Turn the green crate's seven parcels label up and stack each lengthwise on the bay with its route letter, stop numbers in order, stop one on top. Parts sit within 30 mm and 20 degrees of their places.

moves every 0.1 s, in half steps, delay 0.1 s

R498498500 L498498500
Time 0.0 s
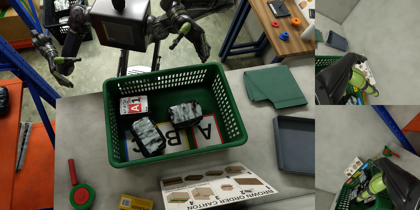C566 R411688374597509478477512403096t515488623i521606624m504606625r487607622l472604602e362755426 L528637360477509403404484522096t515512623i521394624m504394625r487393622l472396602e572660447

Lt500501499i500498499
Lt500508497i500491496m500495498r500498499
Lt499515492i500484491m500490494r500492495l499495497
Lt501520487i500479485m500482487r500485490l499489492
Lt501516487i500484488m500482486r500483488l498483485
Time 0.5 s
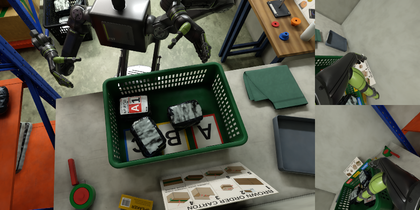C566 R411688374597509478478512403096t515488623i521606624m504606625r487607622l472604602e362755426 L528637360477509403404483522096t515520620i521388622m504389623r487390620l472394601e572660447

Lt499509491i500490490l499487488
Lt499505495m500494495r500492494
Lt500501498i500498497r500495495l499496495
Ll499497496
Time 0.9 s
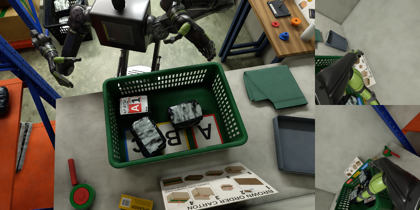C566 R411688374597509478478512403096t515488623i521606624m504606625r487607622l472604602e362755426 L528637360477509403404483522096t515536607i521371608m504371609r487373608l470378587e572660447

Rt500499499i500502499 Lm500499500r500498498
Rt500492497i500509496m500505498r500503499
Rt499485492i500517490m500514492r500509495l499505497
Rt501480487i500522485m500516489r500515490l499511492
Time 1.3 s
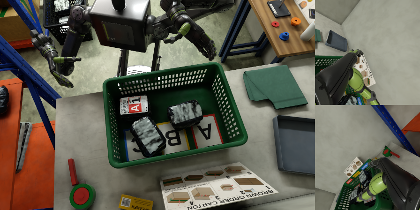C566 R411688374597509478478512403096t515486622i521607624m504608625r487607621l472604602e362755426 L528637360477509403404483522096t515536606i521370607m504369608r487369604l470377586e572660447

Rt501484487m500514488r500516488l498517485
Rt500491492i500509491m500509492l499513488
Ri500504495m500508494r500508493
Rt500498498r500506495l499504495
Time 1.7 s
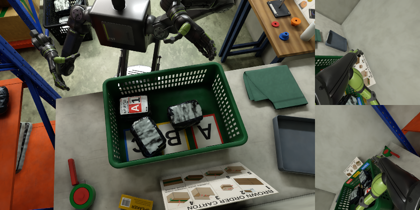C566 R411688374597509478478512403096t516465608i521628609m504626611r487625609l470620589e362755426 L528637360477509403404483522096t515536606i521370607m504369608r487369604l470377585e572660447

Rl499503496
R498496502 L498494502
R498486502e500488500 L498486502e500488500
R498474500e502474502 L498472502e500474500
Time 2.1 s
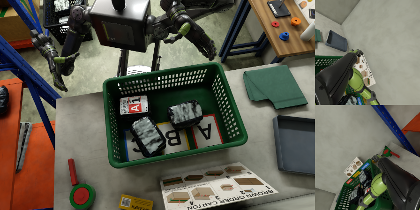C566 R411687374597509478478512403096t515463607i521630607m504631608r487631604l470623586e362755426 L528637360477509403404483522096t515536606i521370607m504369608r487369604l470377585e572660447

R498462500e500462502 L498460500e500462500
R498452500e498454496 L498452500e498456500
R498448500e498450494 L498448500e496454502
R500452500e498454496 L498450500e498456502
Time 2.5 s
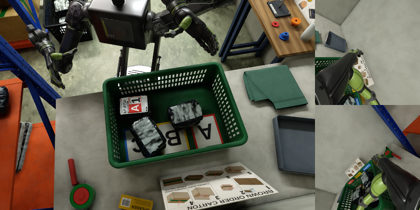C566 R411681374597509478478512403096t515463606i521630607m504631608r487631604l470623586e362747426 L528630360477509403404483522096t515536606i521370607m504369608r487369604l470377585e572652447

R500456502e500456498 L498454502e500458500
R498456502e500458500 L498456502e500458500
R498456502e500460500 L498458502e500458500
R498460500e500462502 L498460502e502460500
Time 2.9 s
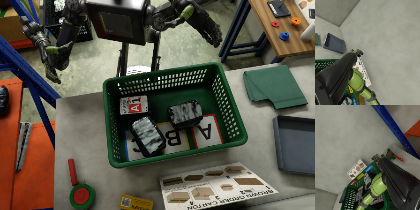C566 R412670374597509479478512403096t516463606i521630607m504631608r487631604l469624585e361737425 L528618360477509403404483522096t515536606i521370607m504369608r487369604l470377585e571643447

R498458500e500460502 L498456502e500458500
R498458502e500460502 L498456500e500458500
R498456502e500458500 L498456502e500458500
R498458502e500460500 L498458502e500460500
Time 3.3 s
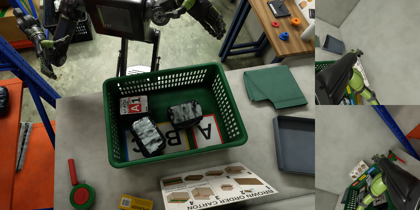C566 R412660374597509479478512403096t516463606i521630607m504631608r487631604l469624585e361728425 L528609360477509403404483522096t515536606i521370607m504369608r487369604l470377585e571633447

R498460502e500462502 L498460502e500462500
R498460502e500462502 L498460502e500460498
R498462502e502464504 L498462502e502462498
R498472502e505472510 L498470502e504466498
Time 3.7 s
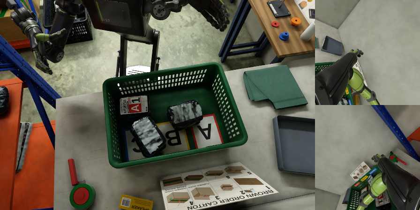C566 R411652374597509479478512403096t516463606i521630607m504631608r487631604l469624585e361719425 L528601360477509403404483522096t515536606i521370607m504369608r487369604l470377585e571625447

R500484502e505484508 L498484502e504480498
hold
hold
R498496504
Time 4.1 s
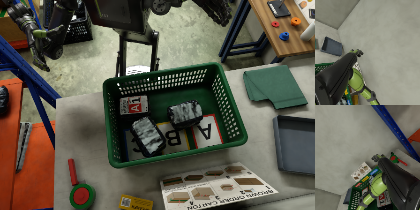C566 R412648374597509478478512403096t516463606i521630607m504631608r487631604l469624585e362715427 L528597359477509403404484522096t515536606i521370607m504369608r487369604l470377585e572620447

hold
hold
hold
L496500502500502502500
L490508499502506506500
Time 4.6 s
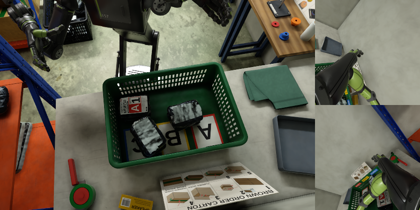C566 R411648374597509478478512403096t516463606i521630607m504631608r487631604l469624585e362715426 L528597360477509403404483522096t515536606i521370607m504369608r487369604l470377585e572620447

L486516495507510509500
L479522494509512513500e502504498
L473528492511516517500e502506498
L465534491514520523500e505510494
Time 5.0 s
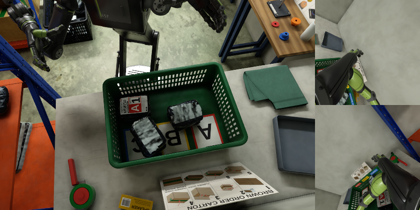C566 R412648374597509478478512403096t516463606i521630607m504631608r487631604l469624585e362715426 L525601358470511405407476527096t515536606i521370607m504369608r487369604l470377585e573621446

L459540491516522529500e507512491
L453544494519524533500e507514489
L446546498521528538500e509518489
L440544505522530544500e509520489
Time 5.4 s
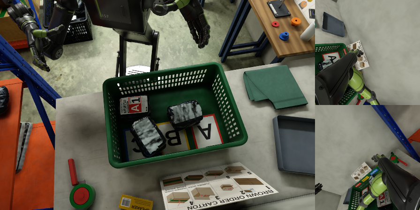C566 R411648374597509478478512403096t516463606i521630607m504631608r487631604l469624585e362715426 L515610356452514413419454537096t515536606i521370607m504369608r487369604l470377585e574623444

L435540511524530550500e511522487
L431534518529530556500e511526483
L428526522531530562500e511526483
L428514526534528567500e511528483
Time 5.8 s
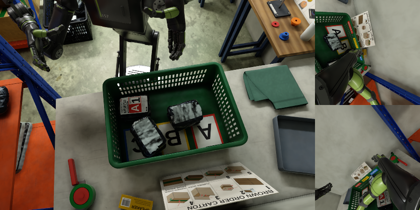C566 R412648374597509478478512403096t516463606i521630607m504631608r487631604l469624585e362715426 L501619358431506428452422540096t515536606i521370607m504369608r487369604l470377585e576628442

L432502532538526571500e511530483
L439490533542524575500e511532483
L448476530545520581500e511534483
L460464525549518584500e510538481
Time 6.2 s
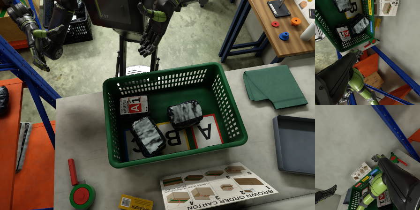C566 R411648374597509478478512403096t516463606i521630607m504631608r487631604l469624585e362715426 L487621363421487440499403522096t515536606i521370607m504369608r487369604l470377585e578634438

L473454518551516586500e511538485
L489448507555512588500e509538485
L506448496562508589500e507540483
L522452480566506589500e509544485
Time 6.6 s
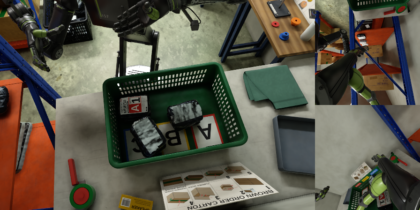C566 R412648374597509478478512403096t516463606i521630607m504631608r487631604l469624585e362715426 L480610367434459437565427479096t515536606i521370607m504369608r487369604l470377585e580641435

L535460465570504589500
L546474452573500586500
L554492443577498584500
L557512437579498580500
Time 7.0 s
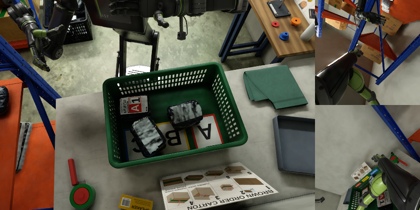C566 R412648374597509478478512403096t516463606i521630607m504631608r487631604l469624585e362715426 L488602358460462416590500457096t515536606i521370607m504369608r487369604l470377585e582650432

L557534435580498576500
L553556435582496573500e502542494
L545572442582496568500
L536590449583498561500
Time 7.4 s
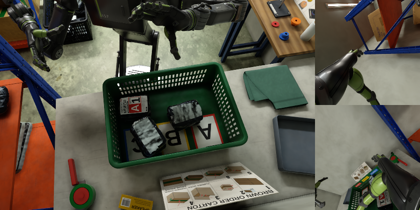C566 R412648374597509478478512403096t516463606i521630607m504631608r487631604l469624585e362715426 L501611343473501404568571482096t515536606i521370607m504369608r487369604l470377585e582659430

L527602460583498557500
L518610472582498551500
L511614487582498547500
L506616498582496543500
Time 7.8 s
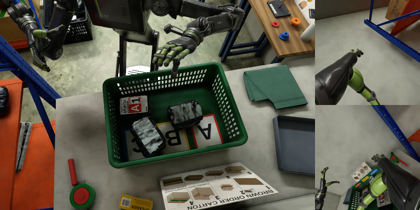C566 R412648374597509478478512403096t516463606i521630607m504631608r487631604l469624585e362715426 L508635333464545418532588535096t515536606i521370607m504369608r487369604l470377585e582668428

L503614508579496536500
L501610518575498530500
L500606528572500526500e494534500
L499594534566500521500e494532500
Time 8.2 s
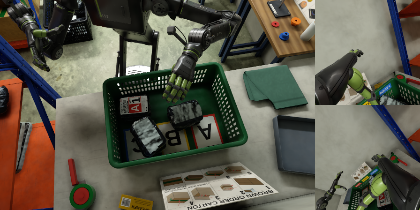C566 R412648374597509478478512403096t516463606i521630607m504631608r487631604l469624585e362715426 L508662335448572454508558581096t515536606i521370607m504369608r487369604l470377585e581676428

L497580540560502517500e494524500
L496568545555504514500e496522502
L494556545547506512500e496520504
L493544541539506509500e496516502
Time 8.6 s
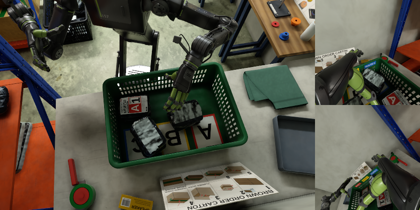C566 R412648374597509478478512403096t516463606i521630607m504631608r487631604l469624585e362715426 L508681344436576490503516599096t515536606i521370607m504369608r487369604l470377585e579683429

L495534537533506507500e496514502
L495526533527506506500e498508502
L496518526520506504500e498508500
L497510518514504503500
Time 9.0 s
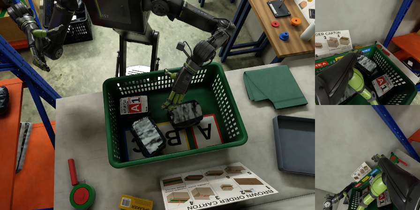C566 R412648374597509478478512403096t516463606i521630607m504631608r487631604l469624585e362715426 L506689353431571512507490599096t515536606i521370607m504369608r487369604l470377585e579687430

L497504512
L498500506502500500500
hold
hold
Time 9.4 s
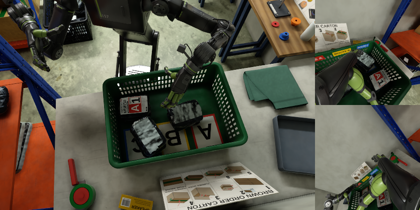C566 R412648374597509478478512403096t516463606i521630607m504631608r487631604l469624585e362715426 L506691355430569518509484598096t515536606i521370607m504369608r487369604l470377585e578688430

hold
hold
L498496504
L497494506
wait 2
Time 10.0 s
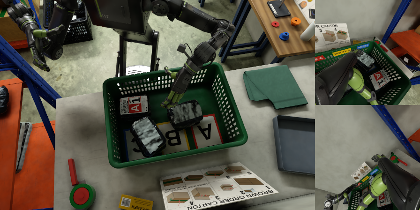C566 R412648374597509478478512403096t516463606i521630607m504631608r487631604l469624585e362715426 L506691356430569518509484598096t515536606i521370607m504369608r487369604l470377585e578688430

L498498502
B499503504
B495512514
B490524528
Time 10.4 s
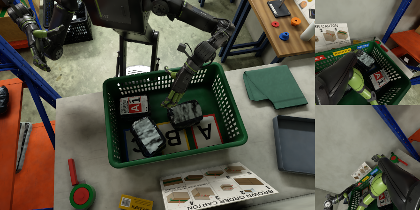C566 R412648373597509479478512403096t516463606i521630607m504631608r487631604l469624585e363715426 L507691356430570517508484598096t515536606i521370607m504369608r487369604l470377585e579688430

B485535541
B481543552
B477549559
B476552562
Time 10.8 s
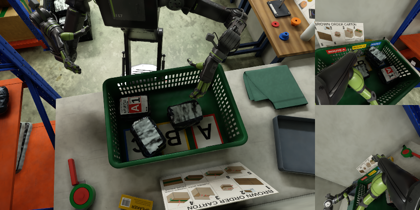C566 R444648373599509493492512401096t516463606i521630607m504631608r487631604l469624585e383715418 L540691368428569508495484599096t515536606i521370607m504369608r487369604l470377585e597688448

B477551561
B478548559
B480542552
B484535542
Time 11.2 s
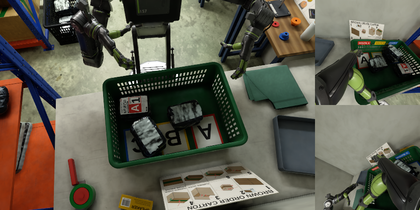C566 R482648378599509509508512401096t516463606i521630607m504631608r487631604l469624585e418715413 L577691388428569496479484596096t515536606i521370607m504369608r487369604l470377585e623688481

B489525530
B495513516
hold
hold
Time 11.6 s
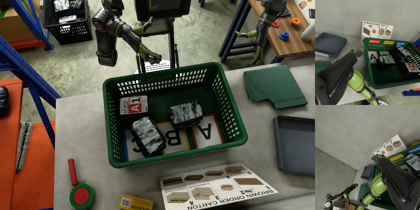C566 R503648384598509518517511402096t516463606i521630607m504631608r487631604l469624585e436715412 L597691404429569489470484594096t515536606i521370607m504369608r487369604l470377585e634687500

hold
hold
hold
hold
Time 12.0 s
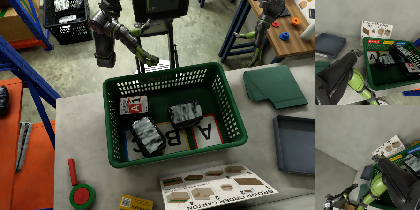C566 R501648382598509518517512402096t516463606i521630607m504631608r487631604l469624585e436715412 L595691403429570489470484594096t515536606i521370607m504369608r487369604l470377585e634688499

hold
hold
hold
hold
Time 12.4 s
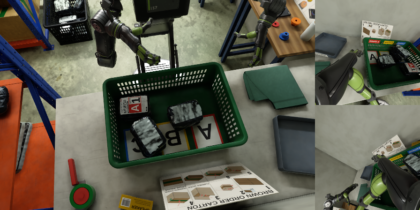C566 R502648383598509518517512402096t516463606i521630607m504631608r487631604l469624585e436715412 L596691403429569489470484594096t515536606i521370607m504369608r487369604l470377585e634688499

R482504505511488483500
R462510507523476466500
R448512506531472457500
R440514507532472455500e528548550
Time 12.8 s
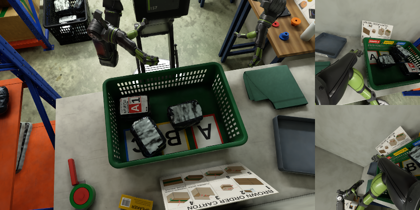C566 R497649384595491529530519407096t516463606i521630607m504631608r487631604l469624585e437720416 L596691403429569489470484594096t515536606i521370607m504369608r487369604l470377585e634688499

R438514507532470453500e516544553
R438512507532470453500e496538552
R434510507532470453500e480532554
R432510506534470453500e490528549
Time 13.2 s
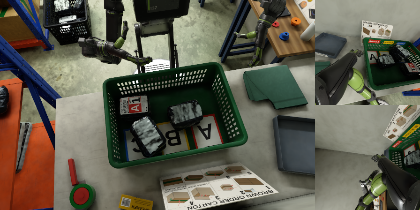C566 R483650385577451541557525422096t516463606i521630607m504631608r487631604l469624585e439729428 L596691403429569489470484594096t515536606i521370607m504369608r487369604l470377585e634688499

R430506504534470453500e490522547
R430502504534470453500e493520541
R428500500534472455500e489516539
R427498496536472455500e497514534
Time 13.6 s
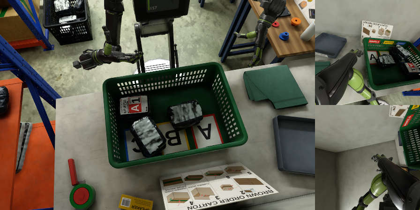C566 R467650386545419537581519444096t516463606i521630607m504631608r487631604l469624585e436735438 L596691403429569489470484594096t515536606i521370607m504369608r487369604l470377585e634688499

R427494494538472455500e506512530
R427490492536472455500e494510531
R429488488536472455500e492508529
R430488484539472457500
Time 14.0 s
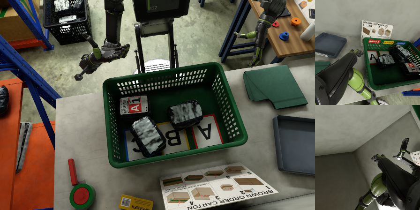C566 R450648383508402517594502465096t516463606i521630607m504631608r487631604l469624585e435737445 L596691403429569489470484594096t515536606i521370607m504369608r487369604l470377585e634688499

R432488481539472457500
R434488479538472455500
R438490477541474457500
R442490477541474457500
